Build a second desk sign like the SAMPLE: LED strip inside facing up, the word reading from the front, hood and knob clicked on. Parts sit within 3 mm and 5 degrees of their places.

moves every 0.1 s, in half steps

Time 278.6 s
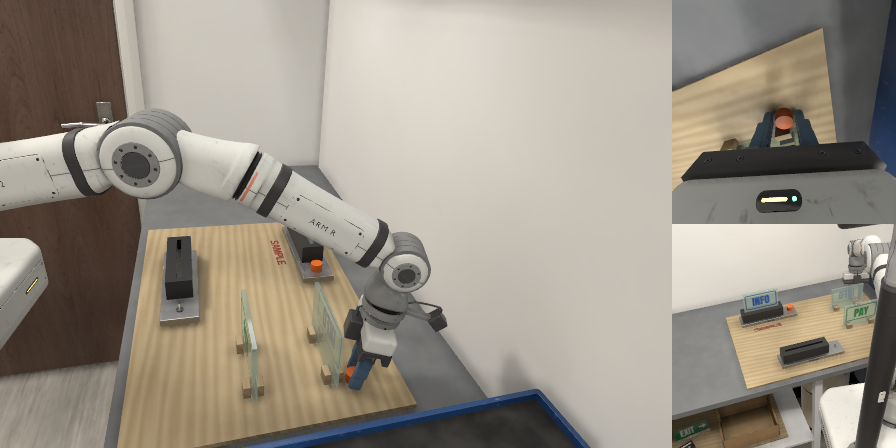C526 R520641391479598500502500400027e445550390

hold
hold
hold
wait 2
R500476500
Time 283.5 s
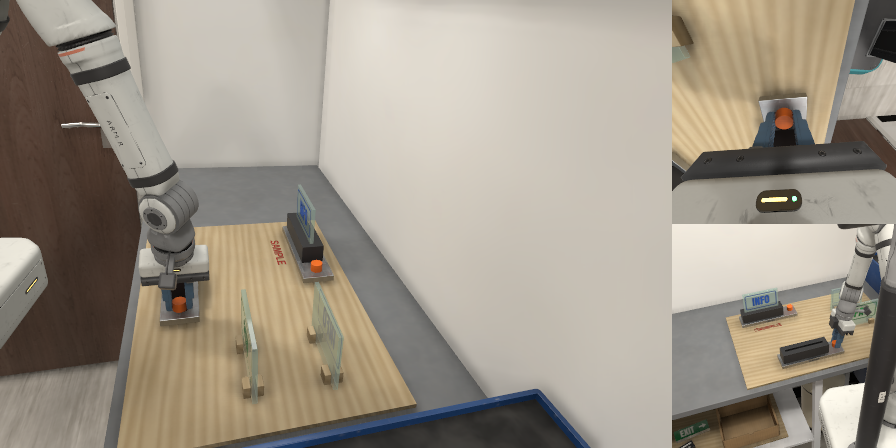C526 R439636424494598520404500472025e404494403

hold
hold
R500508500
R500512500
R500516500
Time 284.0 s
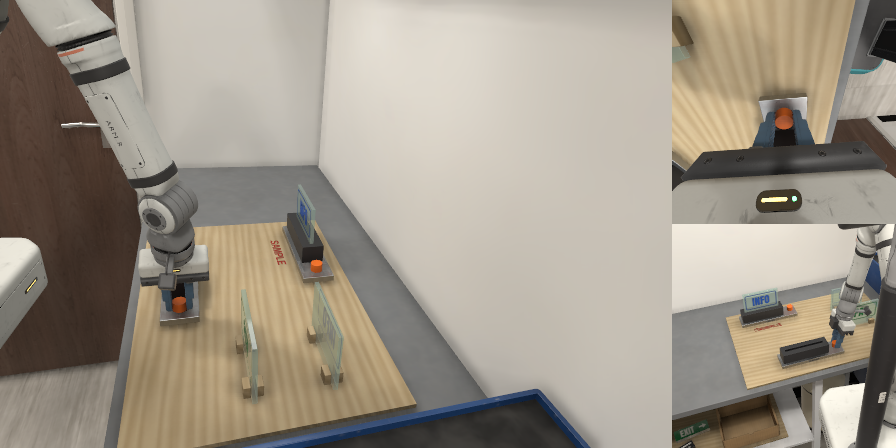C526 R439636424494598520404500472025e404494403

R500520500
hold
R502518500
R502512500
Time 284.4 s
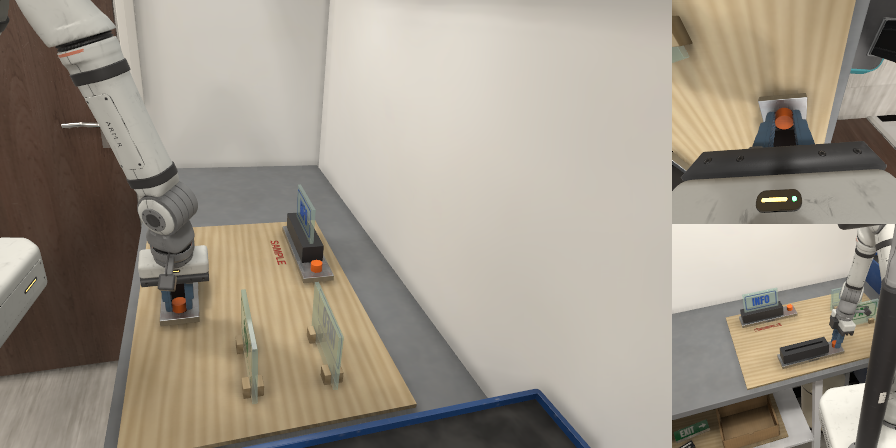C526 R439636424494598520404500472025e404495403

R502506500
R502500500
R502494500
hold
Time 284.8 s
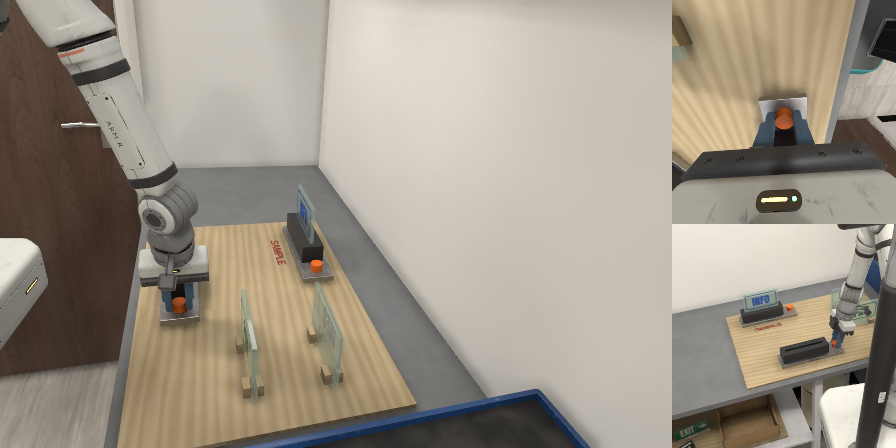C526 R439636424494598520404500472025e404495403

hold
hold
R500494500500500500515
hold
hold
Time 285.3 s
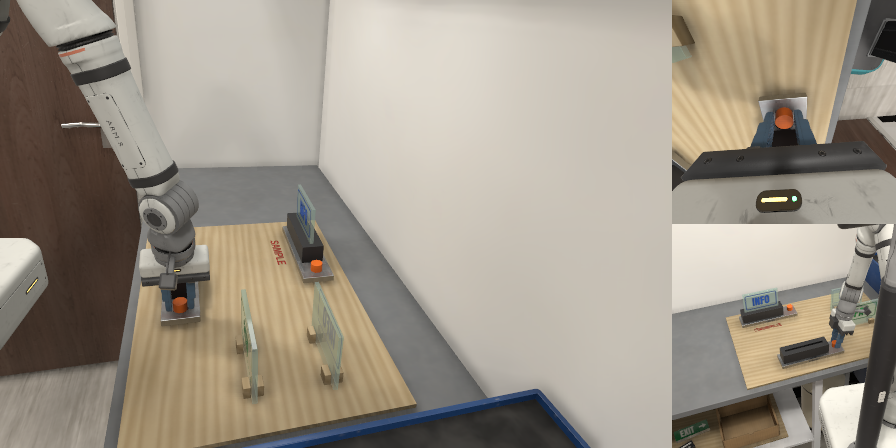C526 R439636424495598520404500472033e403494403

hold
hold
hold
hold
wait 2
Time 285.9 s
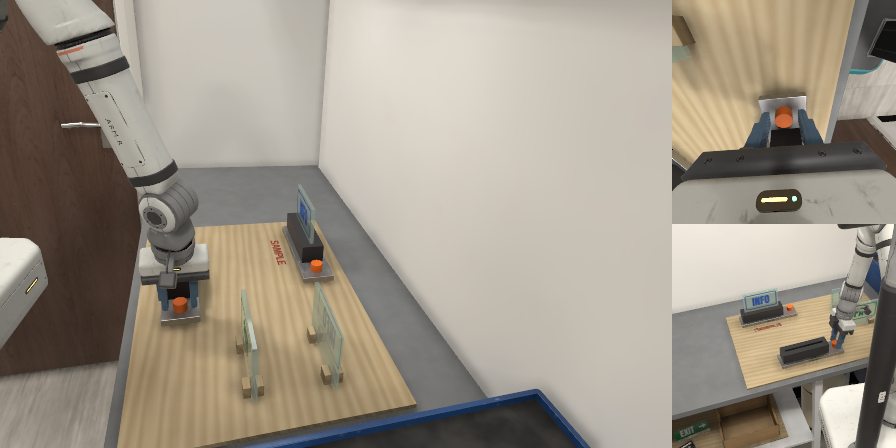C526 R439635424494598520404500472040e403494403

R500476500
R502448498
R511422496
R524412491498500500492
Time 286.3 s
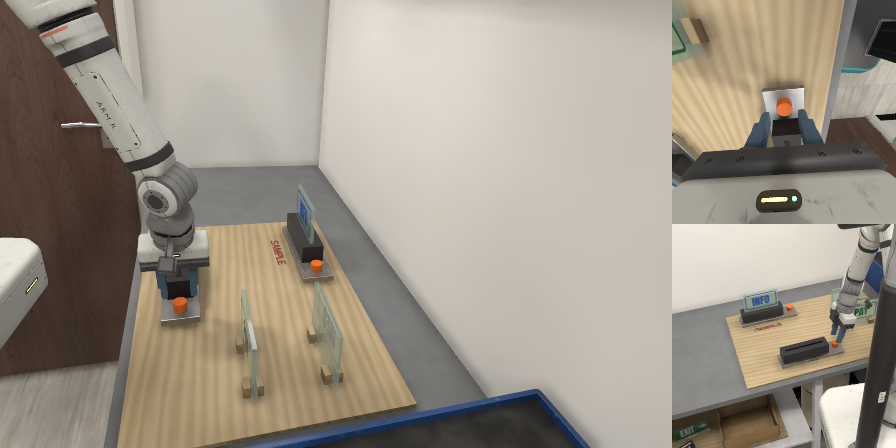C526 R440626423494598520404500472040e396489401

R552420485494500499500
R576436478492500498500
R594460473492500498500
R600476470492500498500
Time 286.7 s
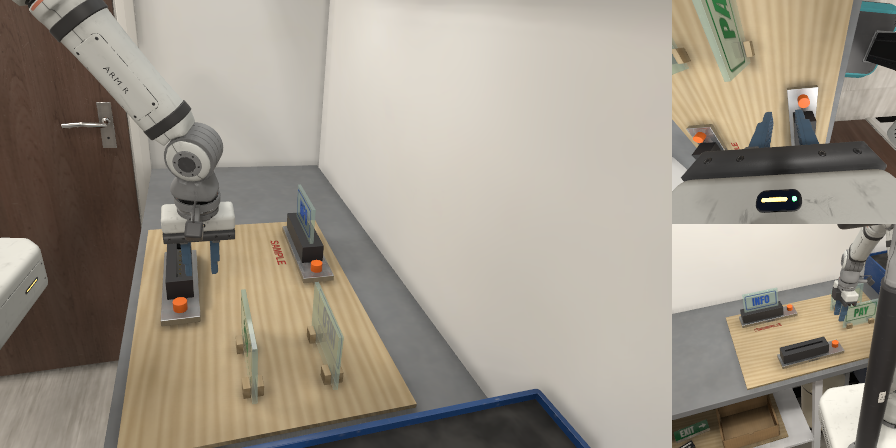C526 R454612419496599516404500472032e393488398

R603488467490500498500
R605490467491500496500
R605490467491500496500
R605490469491500496500
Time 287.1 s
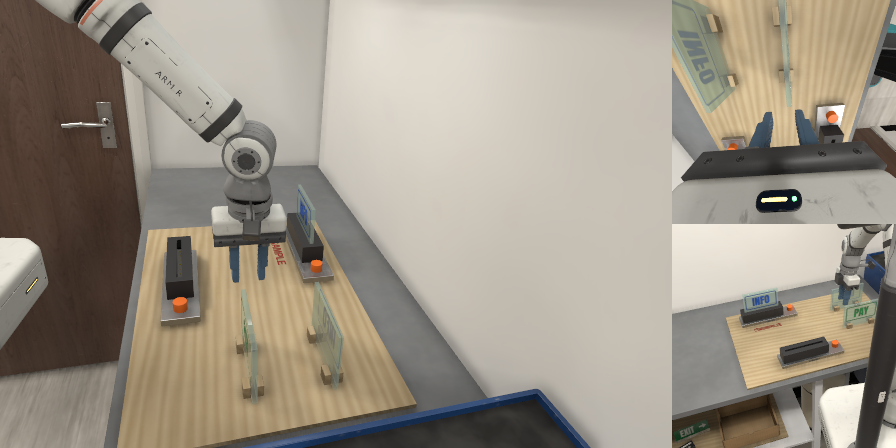C526 R476609412497600509404500472032e404494397

R605490469491498496500
R605490469493498496500
R603492469493500496500
R595496469491500496500
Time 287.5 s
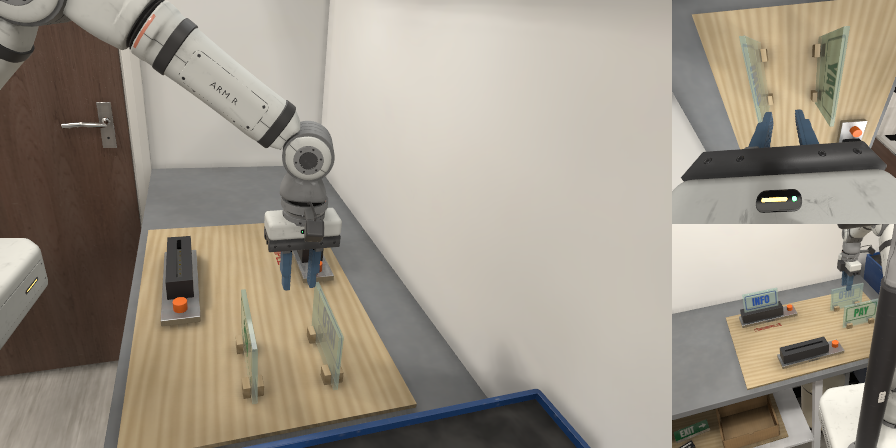C526 R497607406499600504404500471032e417504396

R568514478
R539528488497500497500
R515524495
hold
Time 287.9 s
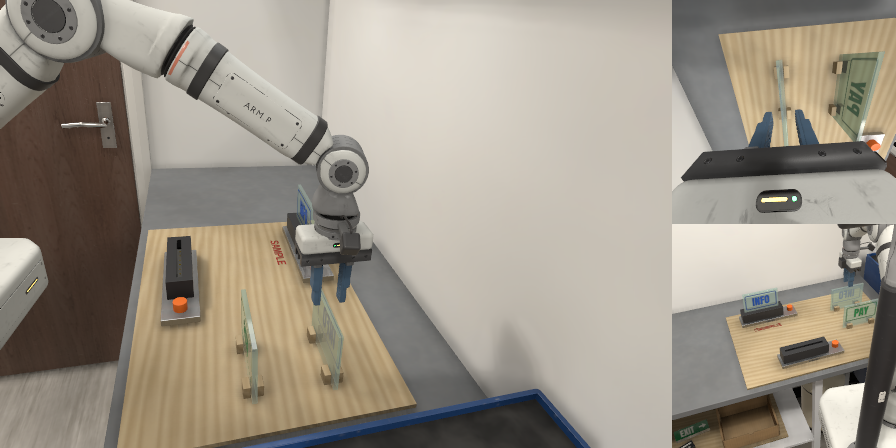C526 R507611403500600500404500471032e424511396

hold
hold
R500512500
R500522500
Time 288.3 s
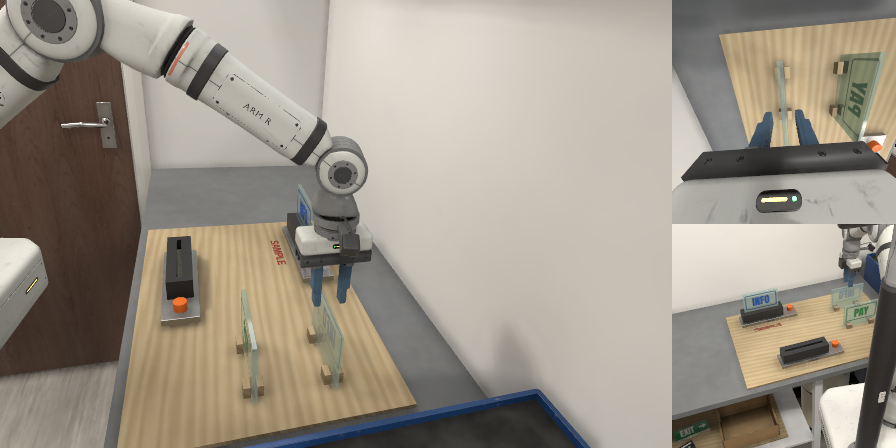C526 R507612403501600500404501471032e424512396

R500530498
R500528498
R500528498500502500500
R500528498
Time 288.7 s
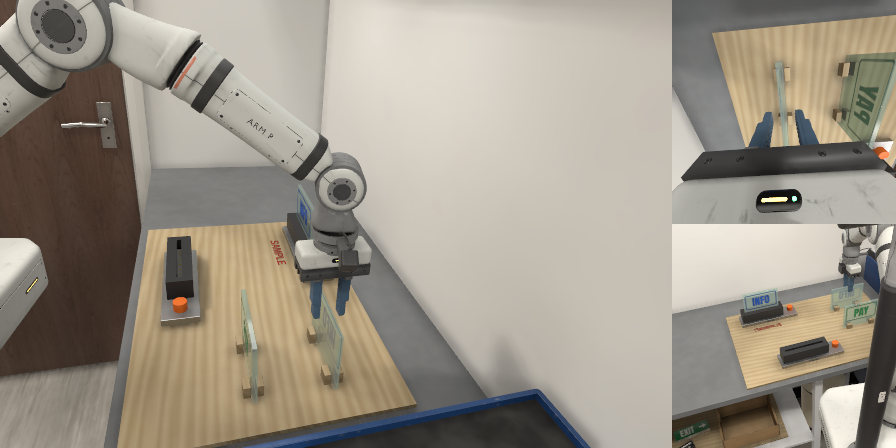C526 R508618402500600500404500471032e426514396

R500528498
R500526498
R500516500
hold
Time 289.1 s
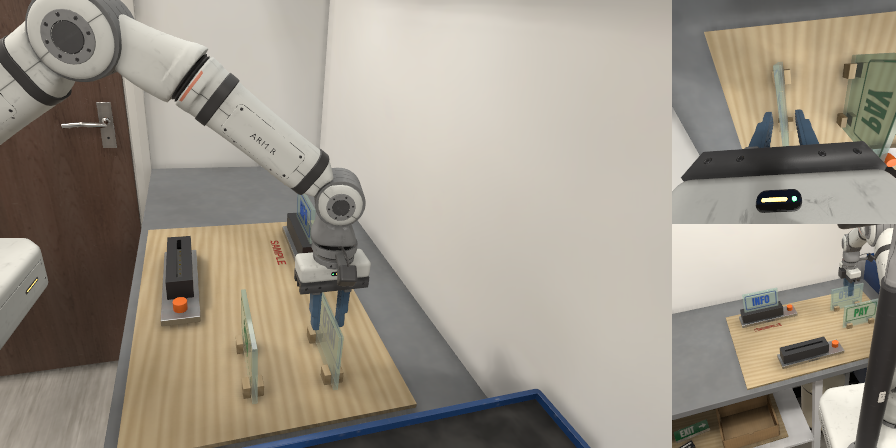C526 R508623402500600500404500472032e428516396

hold
R500498500500500500468
hold
R500500500
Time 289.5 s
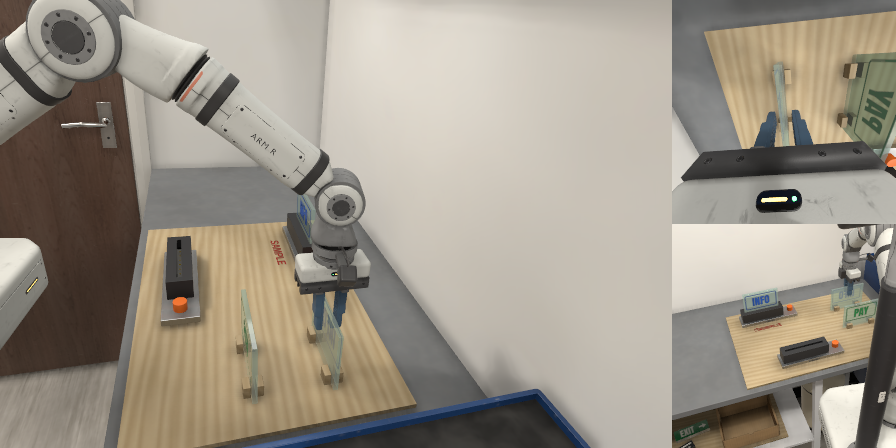C526 R508623402500600500404500472018e428516396

hold
hold
hold
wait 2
R500472500
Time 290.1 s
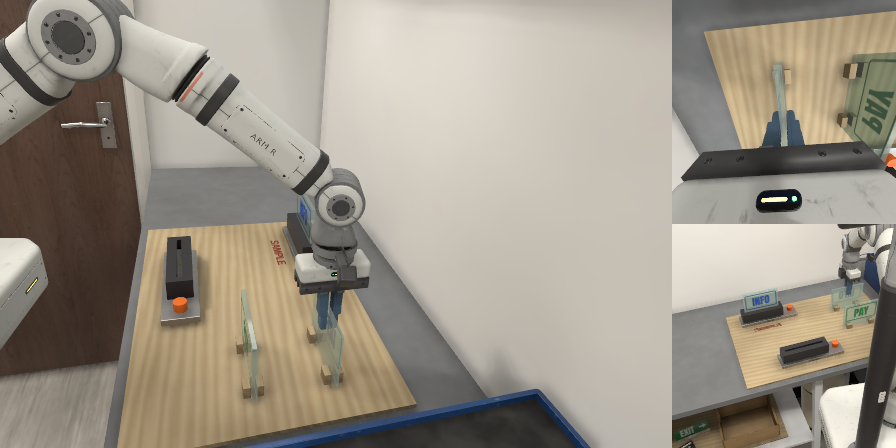C526 R508623402500600500404500472008e428516396

R498446502500496500500
R481434514500476500500
R457442528500454500500
R443458539500436500500
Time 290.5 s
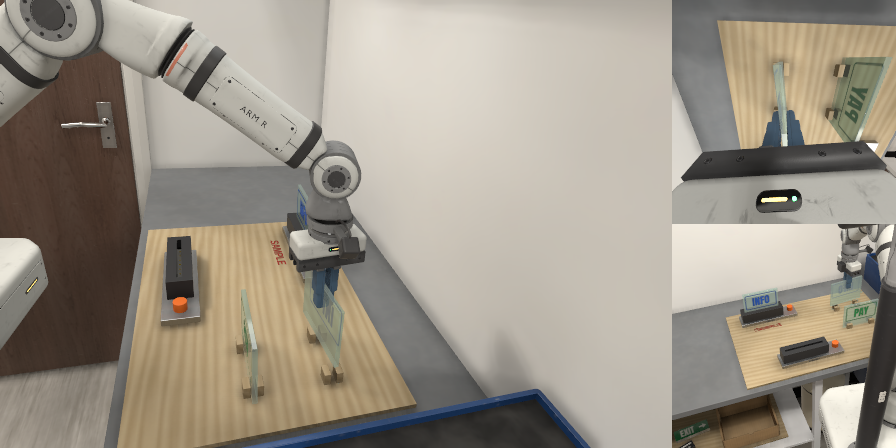C526 R504612405501600500410501456008e422509397

R433472543500426500500
R431482545500422502500
R431484545500420502500
R431484545500420502500
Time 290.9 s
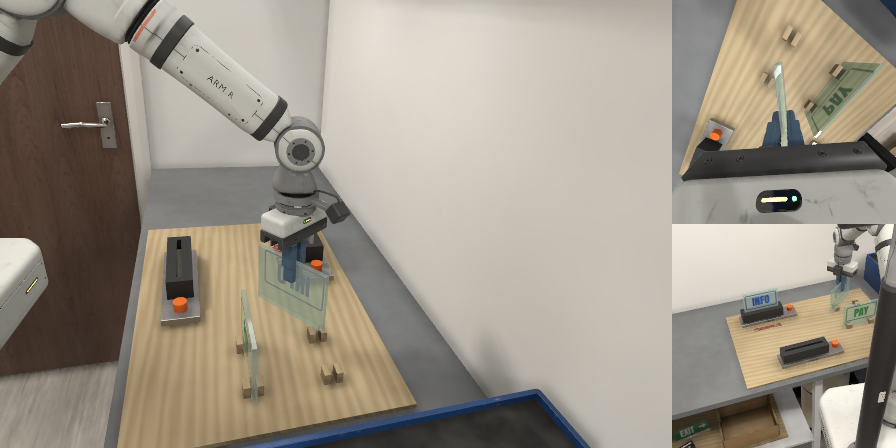C526 R490608414501600500447500416008e412500401

R431484545500422502500
R431482546502422502500
R431482546502420500500
R431482545500420500500
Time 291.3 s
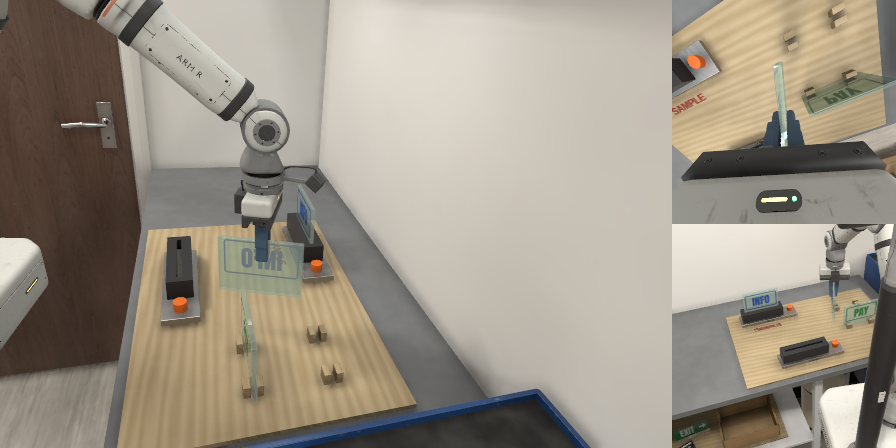C526 R476605424500600500501500400008e401493404

R431484545500422500500
R433484545500422502500
R433484545500420502500
R431482545500420502500
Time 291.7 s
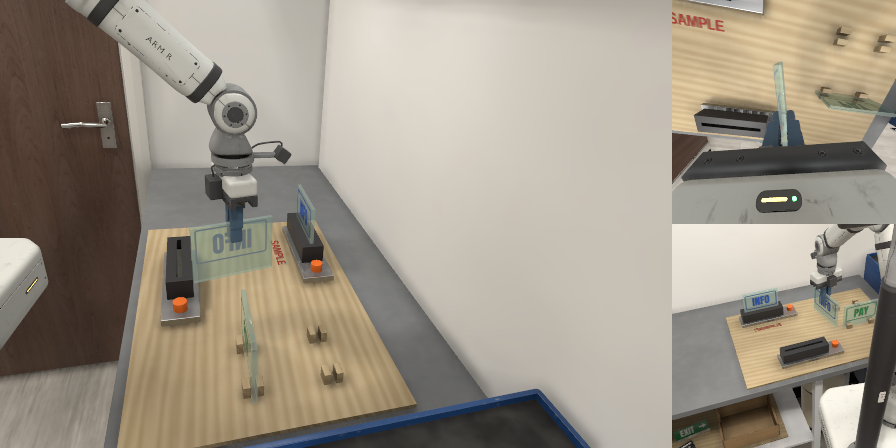C526 R462601433500600500555500417008e391488406

R431482546500422502500
R431484546502422502500
R433484545502420500500
R433484545502420500500
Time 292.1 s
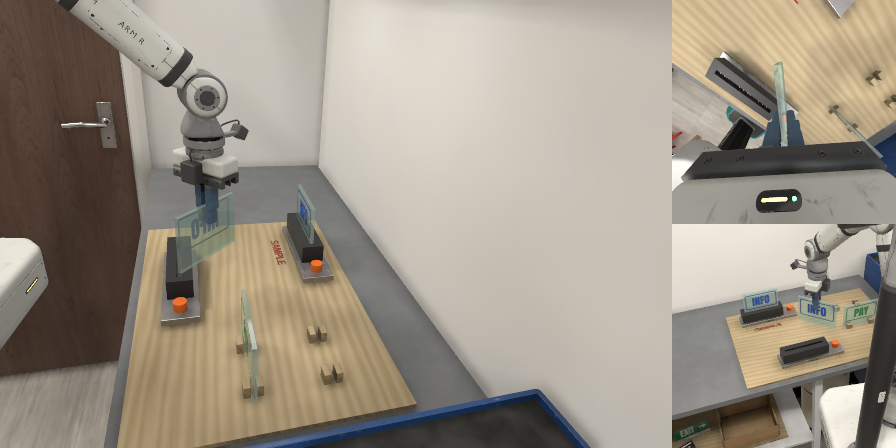C526 R447598443500600500592500460008e381484407

R431482545500422500500
R433484545500422502500
R438488542500426502500
R455512529500448500500
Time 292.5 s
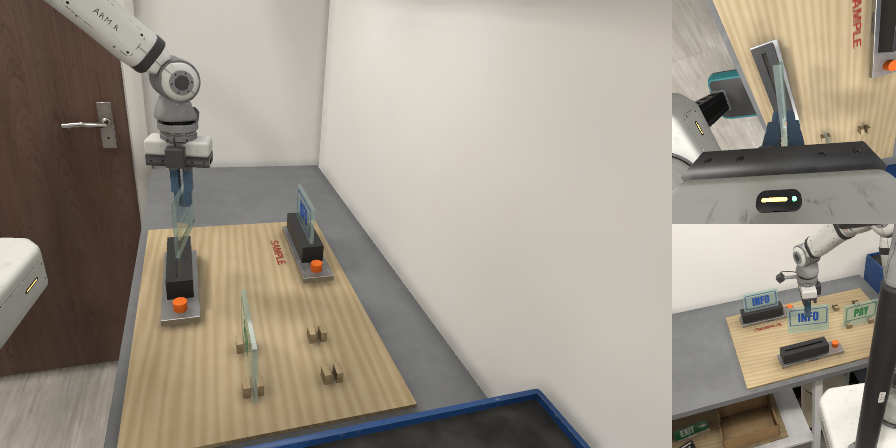C526 R433595452500600500599500515008e373482408

R474532517500470500500
R490528506
hold
R498498500502500500500
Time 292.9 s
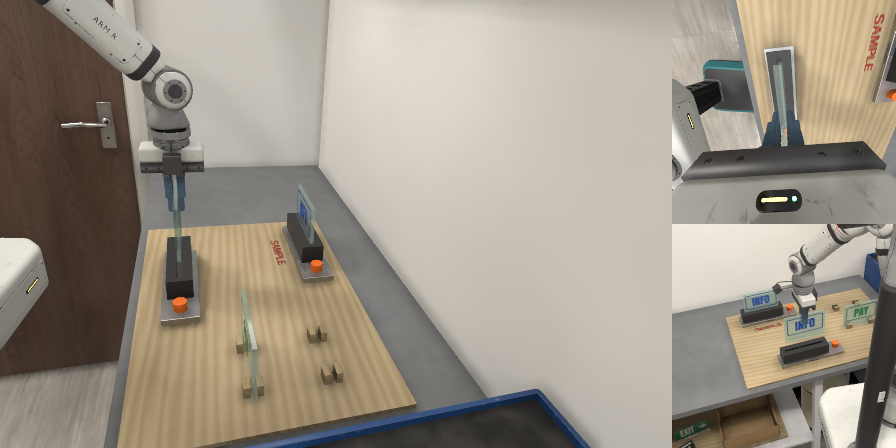C526 R430600454500600500596500528008e374482410

hold
R500500500500500500500
R500502500
R496516501
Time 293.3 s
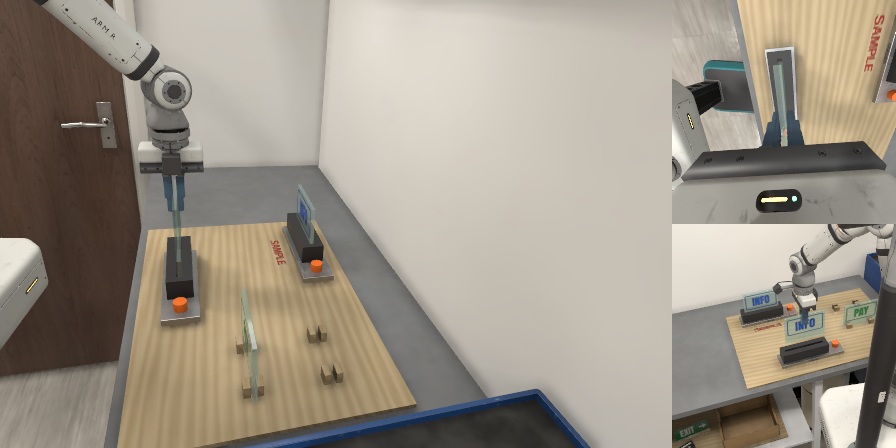C526 R430600454500600500596500528008e374482409

R493530505500498500500
R495536505
R498532502
R500526500
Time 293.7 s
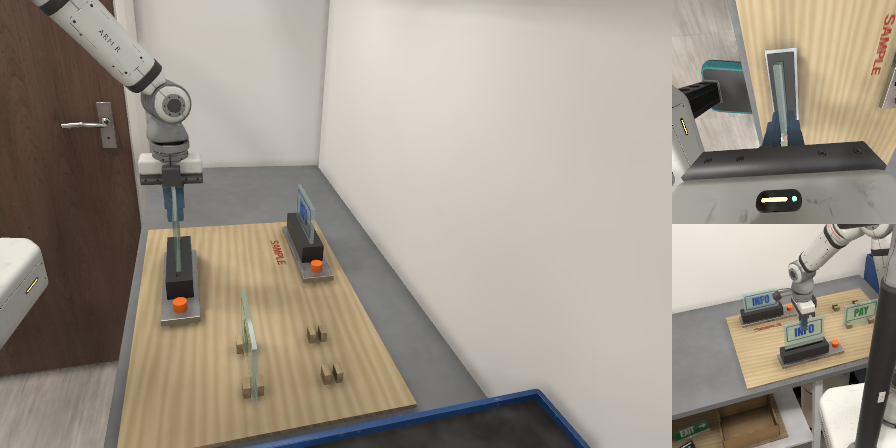C526 R429607455500600500596500529008e377484413

R500520500
R500512500
hold
hold
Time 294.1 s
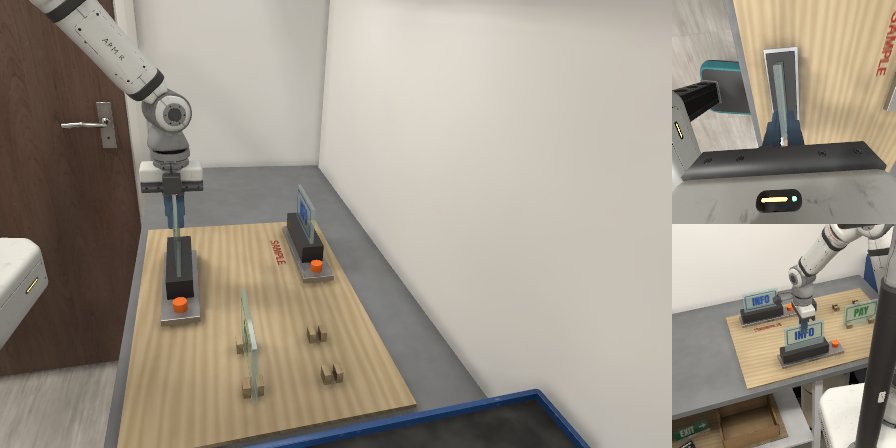C526 R429610455500600500596500529008e379485414

hold
R500508500
R500520500
R498526500
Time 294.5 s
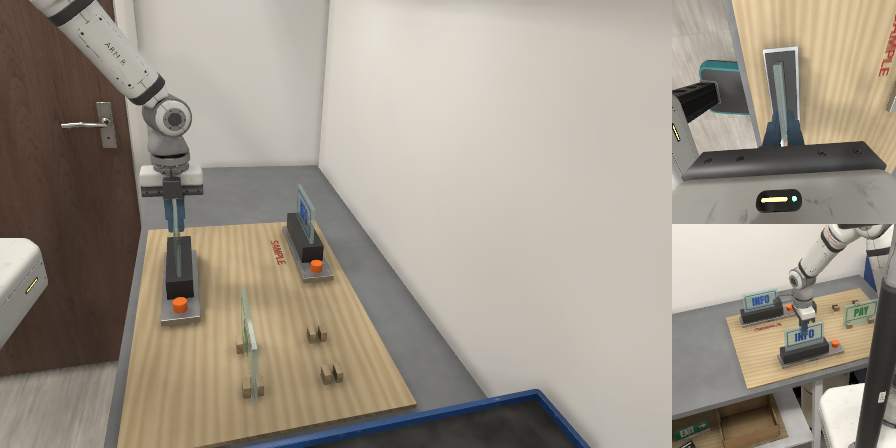C526 R429613455500600500596500529008e380485415

R500524500
R500514500
hold
hold
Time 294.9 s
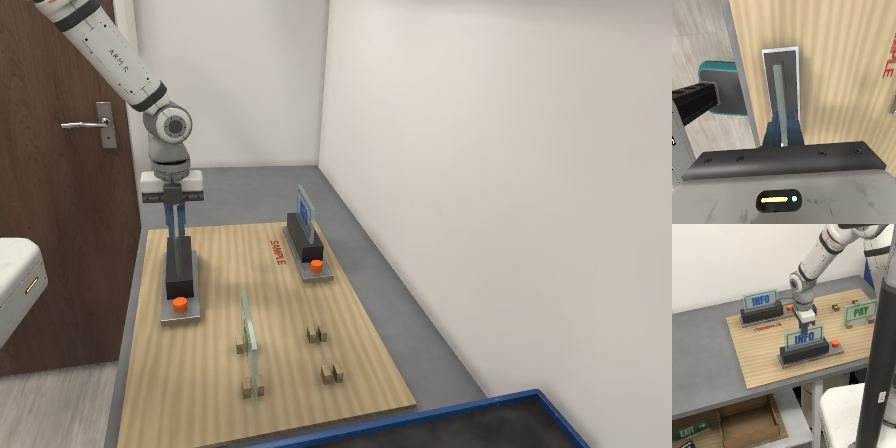C526 R429615455500600501596500529008e382486416

R498502500498500500522
hold
hold
hold
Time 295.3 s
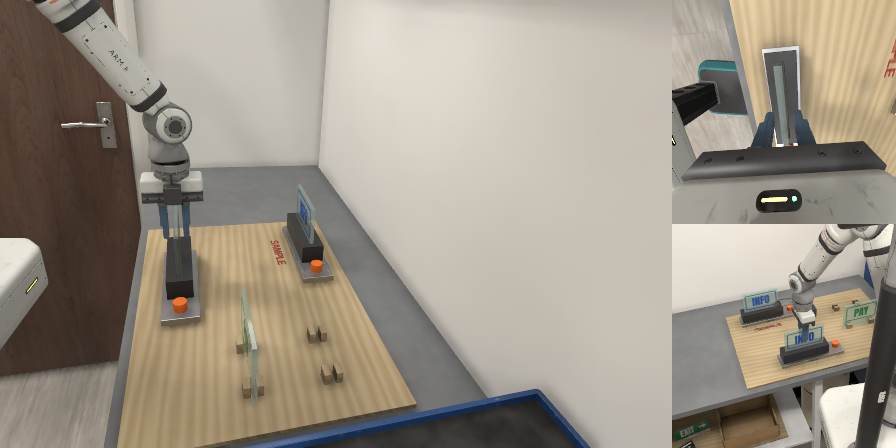C526 R429616455500600500596500529030e382487417

hold
hold
R500496500
R500478500
R500456500500500500540
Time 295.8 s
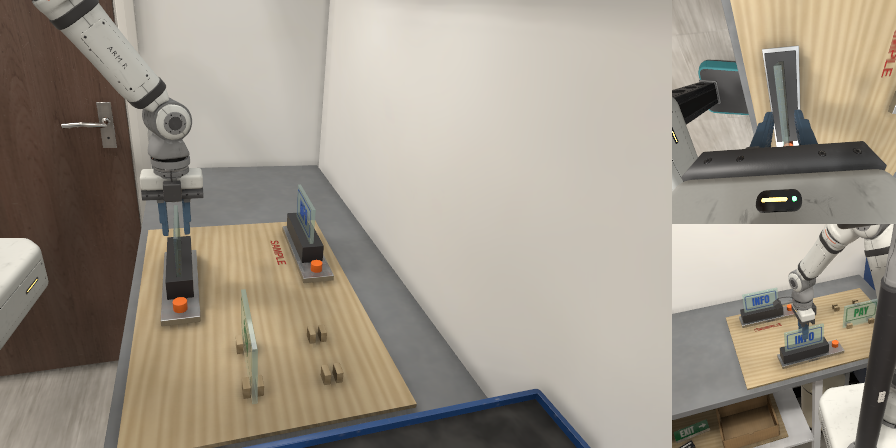C526 R429613455500600500596500529030e381486416

R500432500500500500540
R500414500500500500540
R500408498500500500540
R500410498500500500535
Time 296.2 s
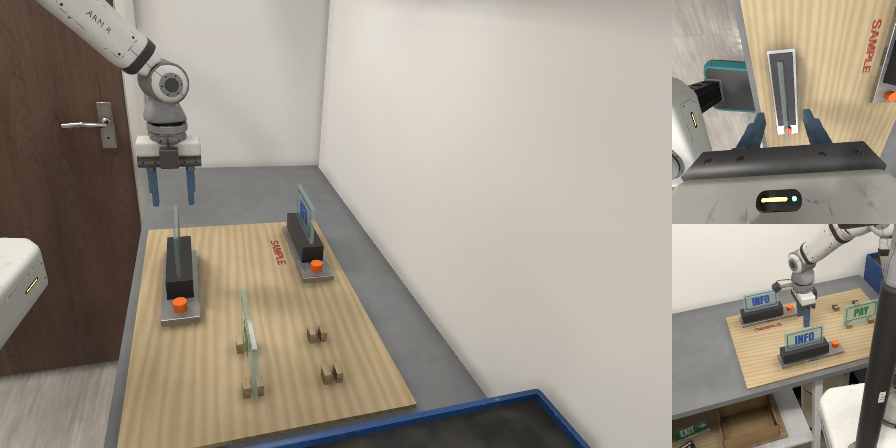C526 R429595455500600500596500529058e372482409

R502426500
R502446502
R500472500
R500490500
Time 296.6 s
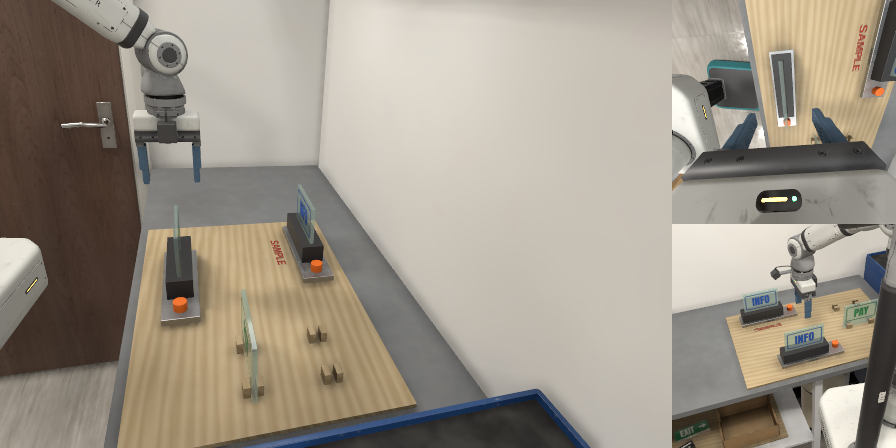C526 R429586455500600500596500529080e367480404

hold
hold
hold
hold
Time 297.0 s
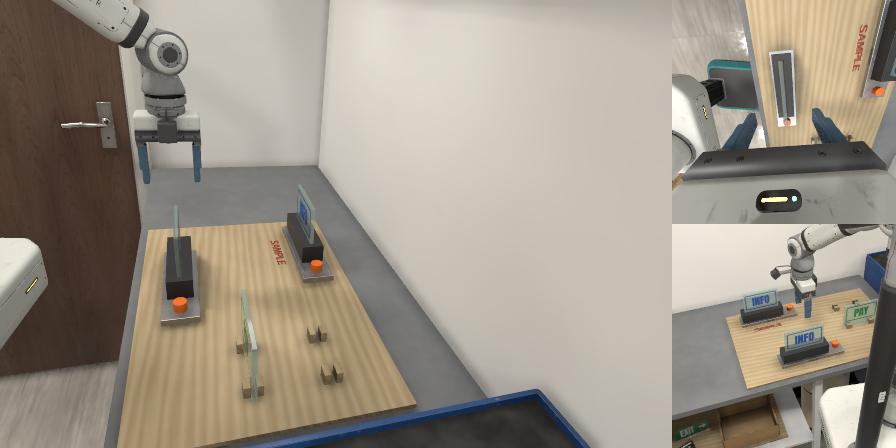C526 R429586455500600500596500529080e367480404

hold
hold
hold
hold
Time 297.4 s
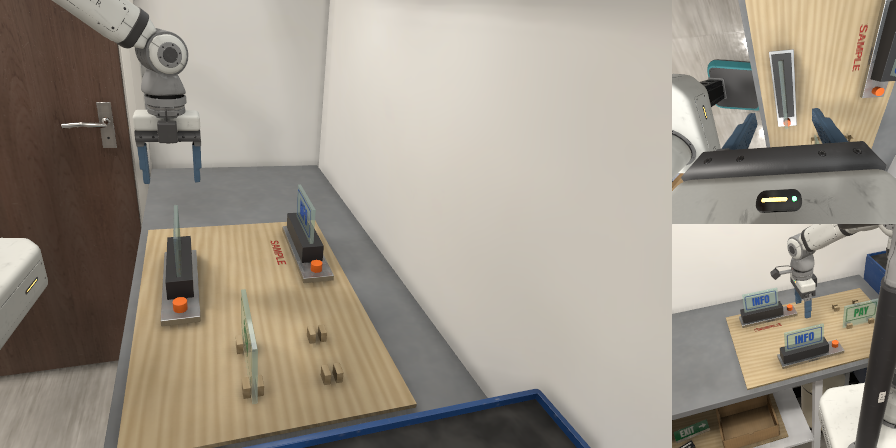C526 R429586455500600500596500529080e367480404

hold
hold
hold
hold
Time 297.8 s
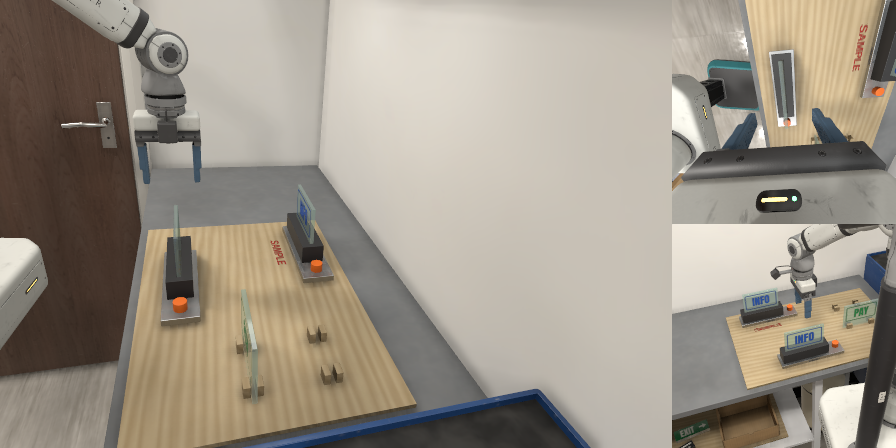C526 R429586455500600500596500529080e367480404

done
